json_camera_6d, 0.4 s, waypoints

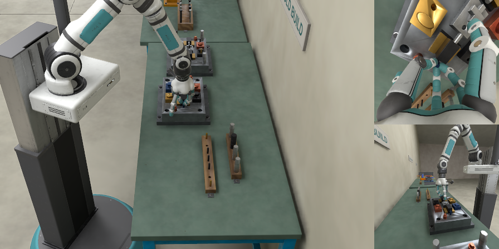R -17 -105 2011, 2 67 74, 96 20 -20, 4, tips 0 -9 146, 89 -29 145, 7 10 146, -6 8 146, -89 -29 145. Base. Camera 2164, 1 -77 -64
{"arm": {"position": [-0.017, -0.105, 2.011], "rotation": [0.286, -0.714, 0.639, 0.958, 0.200, -0.204], "gripper": 0.004, "thumb": [0.000, -0.009, 0.146], "index": [0.089, -0.029, 0.145], "middle": [0.007, 0.010, 0.146], "ring": [-0.006, 0.008, 0.146], "little": [-0.089, -0.029, 0.145]}, "base": [0.000, 0.000, 0.000]}

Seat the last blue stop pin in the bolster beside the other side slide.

{"arm": {"position": [-0.017, -0.105, 2.012], "rotation": [0.287, -0.713, 0.640, 0.958, 0.202, -0.205], "gripper": 0.005, "thumb": [0.000, -0.010, 0.146], "index": [0.089, -0.029, 0.145], "middle": [0.007, 0.011, 0.146], "ring": [-0.006, 0.009, 0.146], "little": [-0.089, -0.029, 0.145]}, "base": [0.000, 0.000, 0.000]}
